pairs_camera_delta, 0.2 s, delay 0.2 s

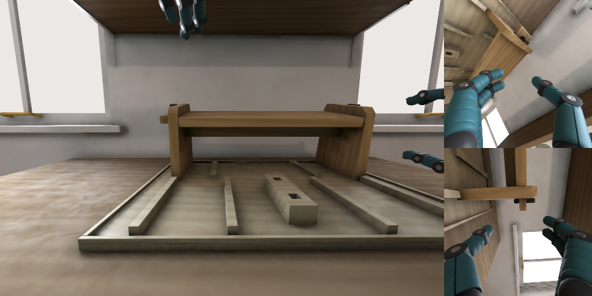R 361 -36 346, -14 -18 97, -1 -98 -18, 84, tips 0 -51 146, 12 49 147, -12 50 146. L -69 -211 307, 8 53 84, -61 -65 46, 46, tips 0 32 146, 12 -31 147, -12 -31 146. Base. Head 0 8. Camera 137, 0 -99 -14

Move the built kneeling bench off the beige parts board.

R: position x=+0 y=+0 z=+0 grip=+1 thumb thumb_x=+0 thumb_y=+0 thumb_z=+0 index index_x=+0 index_y=+0 index_z=+0 middle middle_x=+0 middle_y=+0 middle_z=+0 | L: position x=+0 y=+0 z=+0 grip=+1 thumb thumb_x=+0 thumb_y=+0 thumb_z=+0 index index_x=+0 index_y=+0 index_z=+0 middle middle_x=+0 middle_y=+0 middle_z=+0 | base forward=-12 left=+67 turn_left=+0.0
